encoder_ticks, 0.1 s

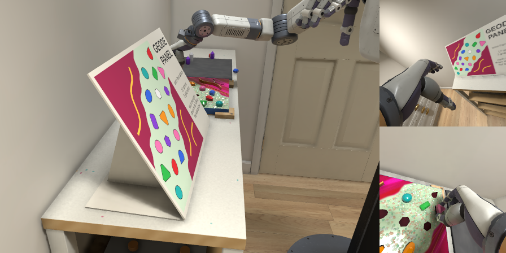R joints -13 57 19 97 27 -72 54, 443 -638 897, 3 -2 -100, 57 -82 4, 11, tips 15 28 124, 16 64 126, 6 44 63, -10 42 56, -22 42 51. L joints 125 17 -97 143 -113 99 -53, 381 22 1162, 34 0 -94, -94 -2 -34, 96, tips 15 12 123, 21 -106 124, 4 -106 125, -13 -107 122, -28 -104 102. Torso joints 740. Base. Camera 832 470 1257, -34 -82 -45, -93 37 2
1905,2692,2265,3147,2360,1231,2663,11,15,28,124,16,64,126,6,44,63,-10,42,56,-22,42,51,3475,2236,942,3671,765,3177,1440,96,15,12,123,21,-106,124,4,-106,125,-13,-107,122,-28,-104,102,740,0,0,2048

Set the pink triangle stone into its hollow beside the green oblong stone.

1908,2687,2256,3142,2352,1235,2667,0,16,40,121,17,53,122,6,44,63,-10,42,56,-21,42,51,3476,2236,942,3671,765,3177,1440,96,15,12,123,21,-106,124,4,-106,125,-13,-107,122,-28,-104,102,740,0,0,2048
